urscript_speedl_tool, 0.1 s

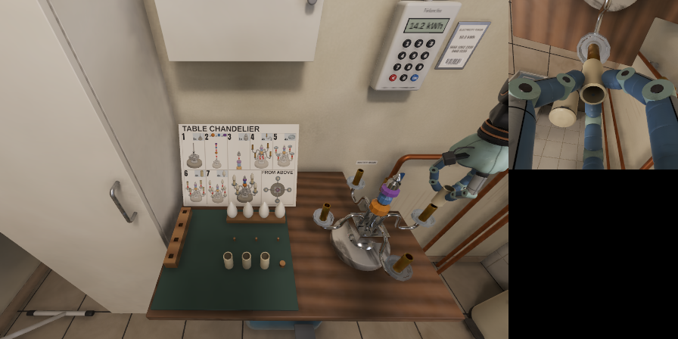R 470 379 359, -2 100 0, 26 0 97, 19, tips 0 -18 146, 16 9 146, -15 9 147. Base. Head 0 41. Camera 636, 0 66 75, 100 0 0

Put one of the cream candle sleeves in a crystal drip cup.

speedl(in_tool([-0.001, 0.001, 0.032, 0.00, 0.00, 0.00]), a=5)
rq_move(247)
set_thumb([0.000, 0.000, 0.000])
set_index([0.000, 0.000, 0.000])
set_middle([0.000, 0.000, 0.000])
set_base([0.000, 0.000, 0.00])
set_head([0.00, 0.00])
